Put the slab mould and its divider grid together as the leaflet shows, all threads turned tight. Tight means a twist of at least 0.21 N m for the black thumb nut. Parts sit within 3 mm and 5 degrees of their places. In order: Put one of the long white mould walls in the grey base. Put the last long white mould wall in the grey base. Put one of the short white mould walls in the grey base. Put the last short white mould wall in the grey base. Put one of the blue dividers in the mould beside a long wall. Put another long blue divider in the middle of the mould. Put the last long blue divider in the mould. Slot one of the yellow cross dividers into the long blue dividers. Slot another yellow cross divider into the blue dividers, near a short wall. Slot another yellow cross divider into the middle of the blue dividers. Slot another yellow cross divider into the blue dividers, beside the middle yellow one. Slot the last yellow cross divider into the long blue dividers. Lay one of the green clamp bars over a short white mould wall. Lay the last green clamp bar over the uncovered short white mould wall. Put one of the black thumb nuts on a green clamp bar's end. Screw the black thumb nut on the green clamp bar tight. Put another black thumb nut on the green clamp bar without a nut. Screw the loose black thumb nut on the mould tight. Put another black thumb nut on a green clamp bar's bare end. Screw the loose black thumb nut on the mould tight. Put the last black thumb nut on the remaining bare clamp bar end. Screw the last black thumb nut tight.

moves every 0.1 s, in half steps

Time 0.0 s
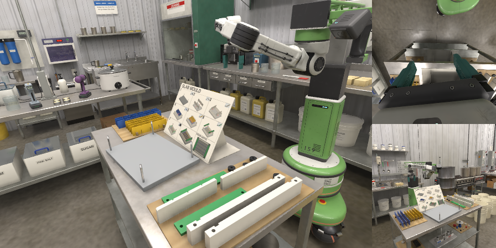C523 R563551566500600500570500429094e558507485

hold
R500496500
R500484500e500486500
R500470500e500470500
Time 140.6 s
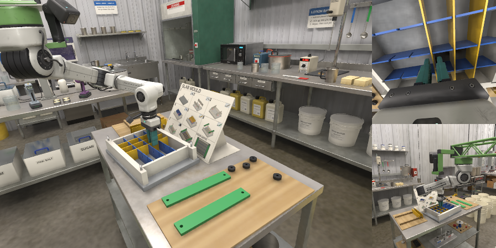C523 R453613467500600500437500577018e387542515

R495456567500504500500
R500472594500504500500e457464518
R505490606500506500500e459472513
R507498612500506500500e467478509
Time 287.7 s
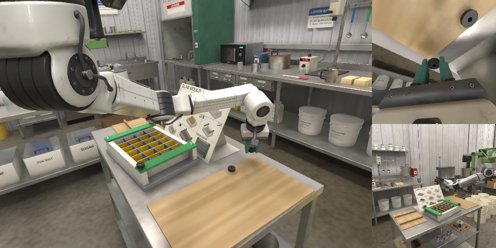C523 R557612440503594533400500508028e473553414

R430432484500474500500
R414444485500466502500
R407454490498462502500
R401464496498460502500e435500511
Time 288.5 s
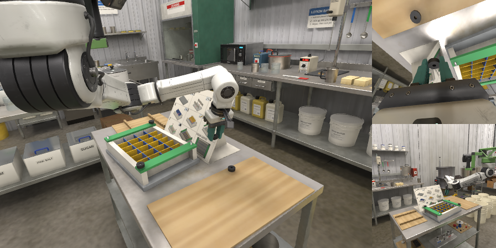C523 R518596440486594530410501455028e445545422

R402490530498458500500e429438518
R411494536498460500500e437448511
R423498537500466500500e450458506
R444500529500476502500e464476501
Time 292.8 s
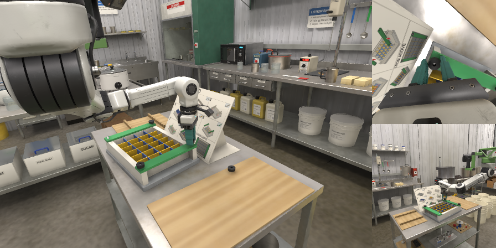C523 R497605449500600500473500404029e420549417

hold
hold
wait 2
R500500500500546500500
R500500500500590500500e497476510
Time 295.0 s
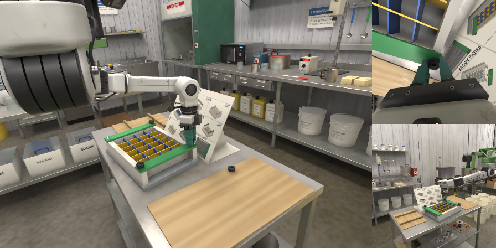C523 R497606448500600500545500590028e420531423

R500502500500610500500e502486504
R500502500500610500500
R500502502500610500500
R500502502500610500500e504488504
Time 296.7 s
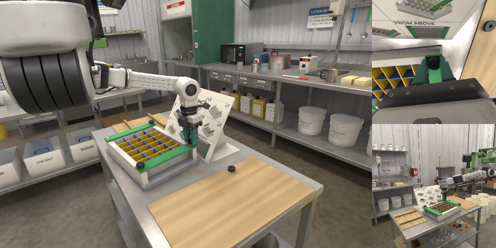C523 R497606449500600500570500429035e421525425

hold
R500498498500476500500
R500498498500434500500e500500500
R500498500502402500500
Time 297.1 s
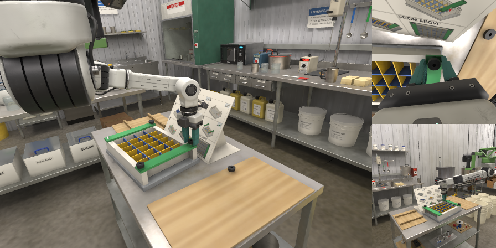C523 R497606449500600500579500438037e421526425

R500498500502390500500
R500500500500390500500e500512498
R500500500500390500500
R500500500500390500500
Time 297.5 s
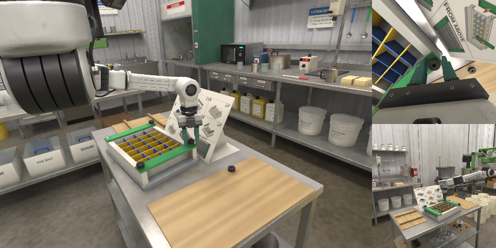C523 R497606449500600500597500522037e421528424

R500498498500390500500e500510498
R500498498500390500500
R500500500500390500500
R500500500500390500500e498512496
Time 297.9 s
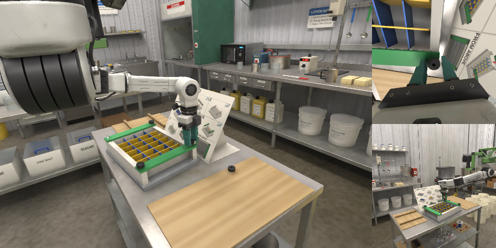C523 R497606449500600500551500586037e420531423

R500500500500390500500
R500498500500390500500
R500500500500390500500e500514496
R500500498500390500500
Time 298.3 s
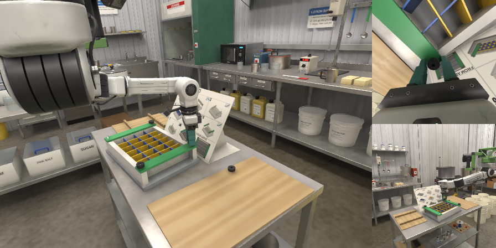C523 R497606449500600500473500596037e420534422

R500500498500392500500e500514496
R500500500500392500500
R500498500500390500500
R500498500500390500500e500518494
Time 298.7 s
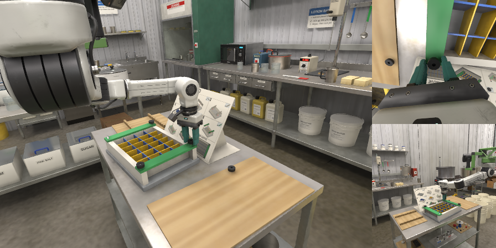C523 R497606449500600500412500548037e419538421

R500500500500390500500
R500500500500390500500e501518494
R500500498500390500500
R498498500500390500500e501520494
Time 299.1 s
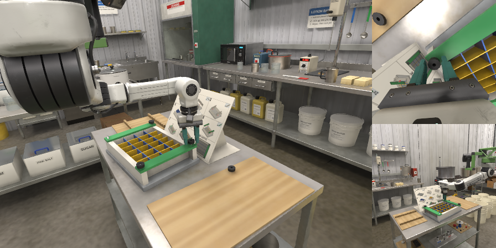C523 R497606449500600500405500470037e420542420

R500500500500390500500
R500498500500390500500
R500500500500390500500e503524490
R500500500500414500500
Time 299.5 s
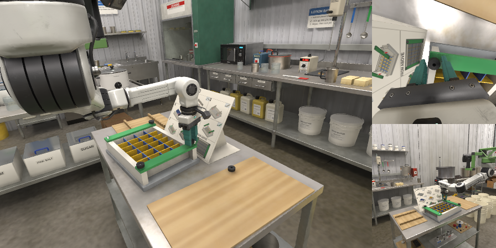C523 R497606449500600500447500415037e420548418

R500500500500456500500
hold
hold
R500498500500502500462
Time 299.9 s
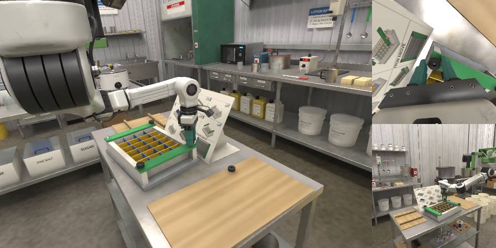C523 R497606449500600500474500403037e420549417

hold
hold
hold
hold
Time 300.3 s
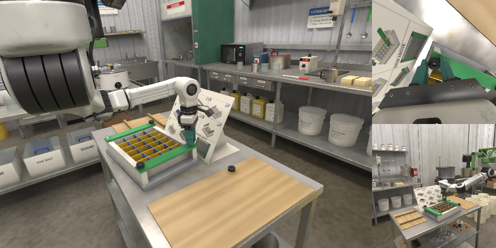C523 R497606448500600500473500404029e420549417

hold
hold
hold
R500500500502524500500
R500500500502566500500e497482508
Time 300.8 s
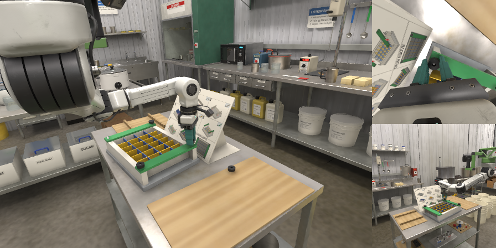C523 R497606448500600500467500405029e420549417

R500500500500598500500
R500500502500608500500e497472510
R500500502500610500500
R500500500500610500500e497474508
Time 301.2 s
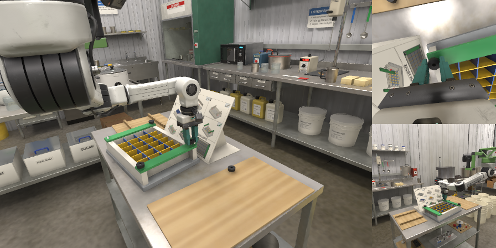C523 R497606448500600500417500444029e420543420

R500500500500610498500
R500500500500610500500e499476508
R500500500500610500500
R500500500500610498500
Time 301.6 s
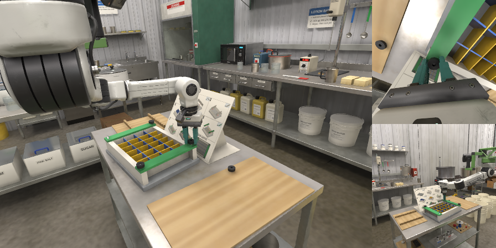C523 R497606448500600500405500531029e420538421

R500500500500610500500e500482506
R500500500500610500500
R500500500500610500500e500480506
R500500500500610500500
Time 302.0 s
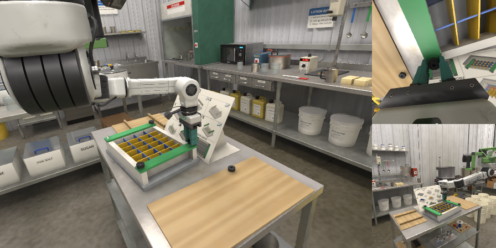C523 R497606448500600500457500590029e420535422

R500500500500610500500e502480506
R500500500500610500500
R500500500500610500500
R500500500500610500500e502486504
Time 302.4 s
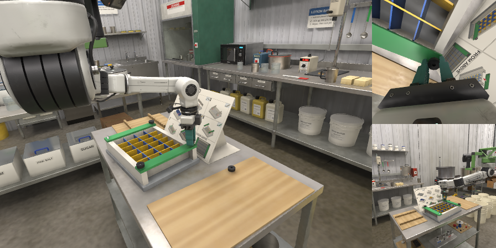C523 R497606448500600500535500594029e420531423

R500500500500610500500
R500500500500610500500
R500500500500610500500e506486505
R500500500500610500500
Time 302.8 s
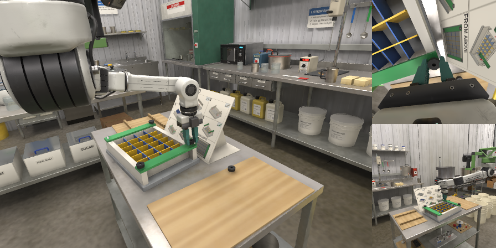C523 R497606449500600500592500540029e420528424

R500500500500610500500
R500500500500610500500e504488504
R500500500500610500500
R500500500500610500500
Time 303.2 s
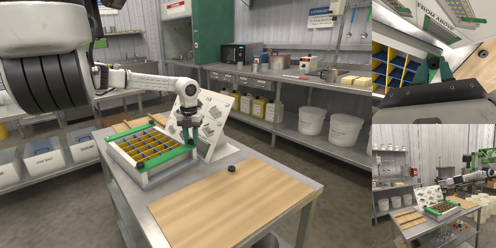C523 R497606448500600500592500461029e421526425

R500500500500586500500e502490502
R500500500500544500500
hold
hold
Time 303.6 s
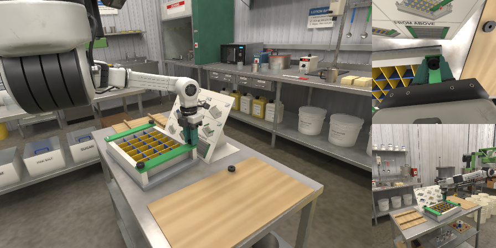C523 R497606448500600500570500429029e421525425

hold
R500500500500500500510
R500500500500500500509
hold
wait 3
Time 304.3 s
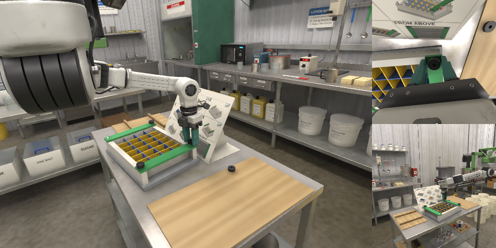C523 R497606449500600500570500429038e421525425

R500500500500476500500
R500500500500434500500
R500498500500402502500
R500498500500390500500e502506500
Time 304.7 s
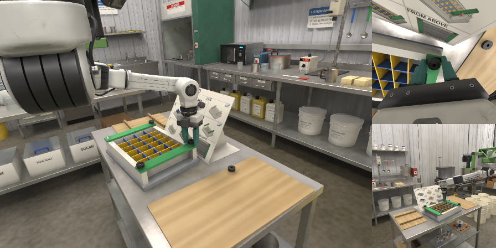C523 R497606449500600500593500463038e421527425

R500500500500390500500
R498500500500390500500
R500500498500390500500e500510498
R500498500500390500500
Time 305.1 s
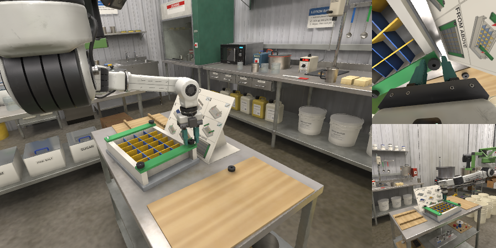C523 R497606449500600500591500542038e420529424

R500498500500390500500
R500500500500390500500e500510498
R500500498500390502500
R500498500500390502500
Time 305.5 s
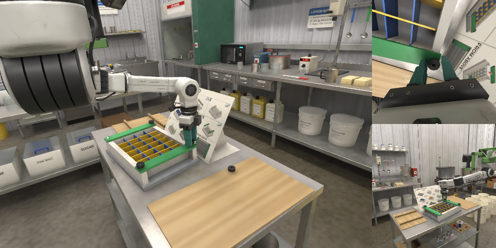C523 R497606449500600500533500594038e420531423

R500500500500390500500
R500500500500390500500e498512496
R500500498500392500500
R500498500500392500500
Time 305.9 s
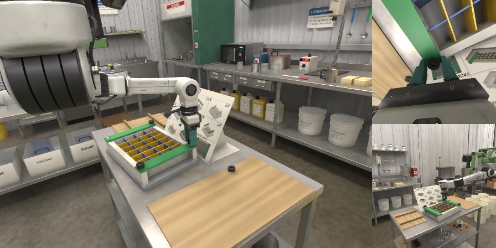C523 R497606449500600500455500589038e420534422

R500500500500390500500e500518494
R500500500500390500500
R500498498500390500500
R500500498500390500500e500518494
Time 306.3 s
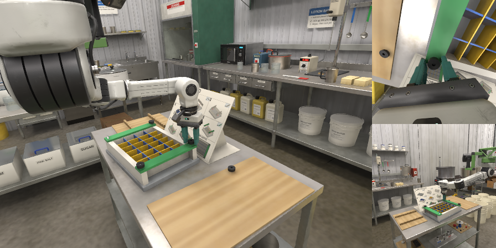C523 R497606449500600500404500530038e419539421

R500500500500390500500
R500500500500390500500
R500500500500390500500e503522494
R500500500500390500500
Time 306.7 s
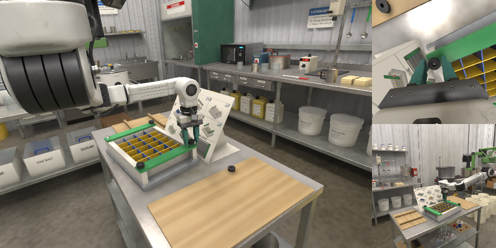C523 R497606449500600500413500451038e420543419

R500498500500390500500e501520492
R500498500500390500500
R500498500500414500500
R500502500500458500500
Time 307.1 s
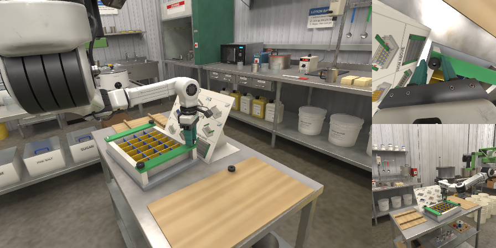C523 R497606449500600500463500407038e420548417

hold
hold
R500498498500500500462
hold
hold
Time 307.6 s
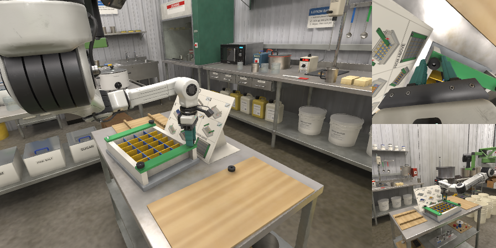C523 R497606449500600500473500404038e420549417

R500500500
hold
hold
hold
hold
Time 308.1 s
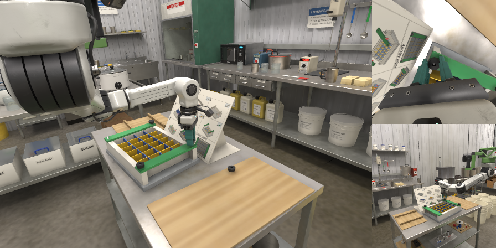C523 R497606448500600500473500404028e420549417

R500500500500524500500
R500500500500566500500e497478510
R500500500500598500500
R500500500500608500500
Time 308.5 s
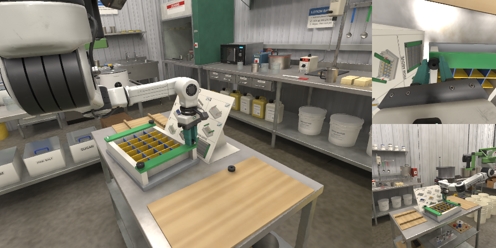C523 R497606449500600500429500429028e420545419

R500500500500610500500e499472510
R500500500500610500500
R500500500500610500500
R500500500500610500500e501478508
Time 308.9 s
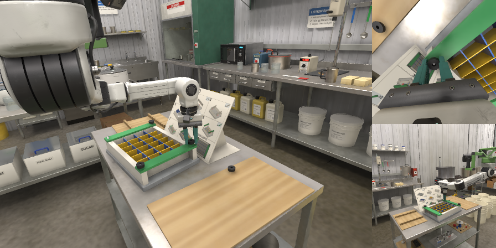C523 R497606449500600500400500502028e420541420

R500500500500610500500
R500500500500610500500e503478508
R500500500500610500500
R500500500500610498500e500480506
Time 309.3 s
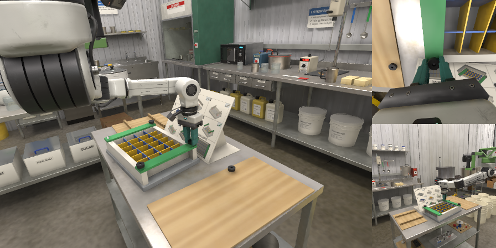C523 R497606449500600500432500573028e420536422

R500500500500610498500
R500500500500610500500
R500500500500610500500e500484504
R500500500500610500500
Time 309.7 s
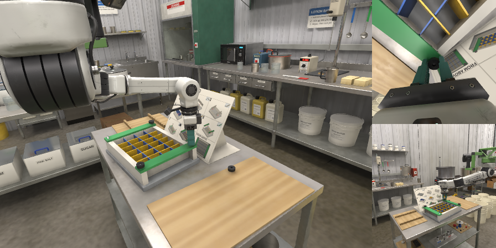C523 R497606448500600500506500600027e420533423

R500500500500610500500
R500500500500610500500e500484504
R500500500500610500500
R500500500500610500500
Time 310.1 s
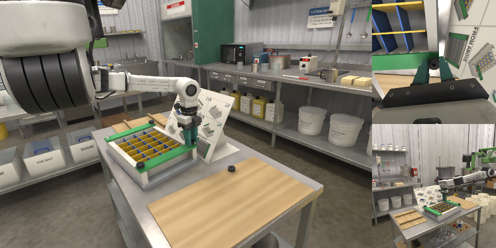C523 R497606448500600500576500565027e420530424

R500500502500610500500e502486504
R500500502498610500500
R500500502500610500500
R500500502500610500500e504486504
